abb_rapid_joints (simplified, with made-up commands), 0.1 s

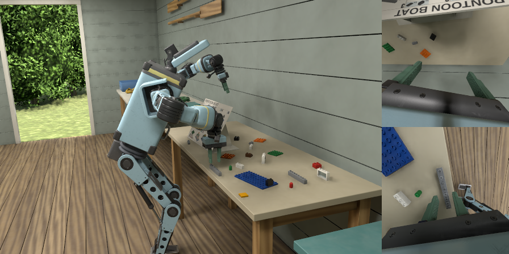R joints 127 85 -123 136 -106 73 -54, 321 -363 63, 0 1 -100, -96 -29 0, 34. L joints 141 62 -90 119 -85 93 -123, 474 293 327, 31 0 -95, 0 100 0, 110. Torso joints 402. Base. Camera 170 -1945 615, 2 97 -23, 100 -3 -4
T_ROB_R: MoveAbsJ [126.8,84.7,-122.6,135.5,-105.7,73.2,-53.9], v10, fine, tool0;
T_ROB_R: g_MoveTo 33.7;
T_ROB_L: MoveAbsJ [141.2,62.1,-90.4,118.7,-85.5,93.0,-123.3], v10, fine, tool0;
T_ROB_L: g_MoveTo 110.0;
Set_torso [401.6];
Set_base [0.0,0.0,0.0];

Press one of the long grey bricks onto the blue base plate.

T_ROB_R: MoveAbsJ [124.5,83.5,-123.6,134.3,-107.9,70.7,-53.1], v100, fine, tool0;
Set_base [0.1,0.1,0.0];
